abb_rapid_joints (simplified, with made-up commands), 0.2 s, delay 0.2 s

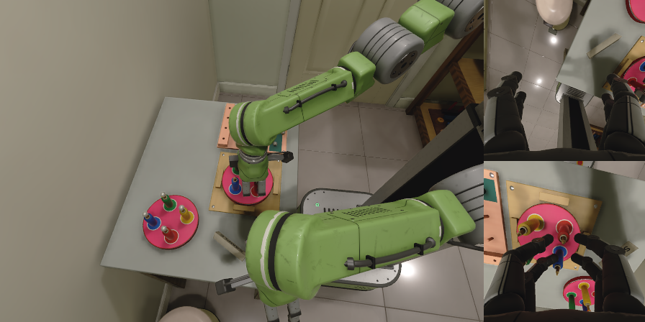R joints -36 8 53 29 35 -111 -29, 479 90 79, 0 -3 -100, -19 98 -2, 31, tips 18 -24 146, 18 23 146, -18 19 146, -18 -18 146. L joints 21 -29 77 61 125 142 -145, 426 331 164, -1 0 -100, 37 -93 0, 126, tips 18 74 147, 18 -74 147, -18 -74 147, -18 74 147. Torso joints 802. Base. Camera 468 393 696, 6 -51 -86, -99 -11 -1
T_ROB_R: MoveAbsJ [-36.3,8.0,53.5,28.8,35.2,-111.3,-28.6], v10, fine, tool0;
T_ROB_R: g_MoveTo 31.1;
T_ROB_R: Set_thumb [18.1,-23.9,146.3];
T_ROB_R: Set_index [18.4,23.1,146.2];
T_ROB_R: Set_middle [-18.4,18.6,145.6];
T_ROB_R: Set_ring [-18.4,-18.5,145.7];
T_ROB_L: MoveAbsJ [20.9,-28.5,77.3,60.8,124.6,141.6,-144.6], v10, fine, tool0;
T_ROB_L: g_MoveTo 126.1;
T_ROB_L: Set_thumb [18.4,74.0,146.6];
T_ROB_L: Set_index [18.4,-74.1,146.5];
T_ROB_L: Set_middle [-18.4,-74.1,146.5];
T_ROB_L: Set_ring [-18.4,74.1,146.5];
Set_torso [802.1];
Set_base [0.0,0.0,0.0];

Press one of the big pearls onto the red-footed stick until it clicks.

T_ROB_R: MoveAbsJ [-33.9,-9.1,70.3,40.0,39.0,-120.8,-25.6], v400, fine, tool0;
T_ROB_R: g_MoveTo 31.6;
T_ROB_R: Set_index [18.4,23.7,146.1];
T_ROB_R: Set_middle [-18.4,22.8,145.9];
T_ROB_R: Set_ring [-18.4,-22.7,146.0];
T_ROB_L: MoveAbsJ [20.9,-28.8,77.4,60.9,124.5,141.7,-144.6], v10, fine, tool0;
Set_base [0.1,0.0,0.0];
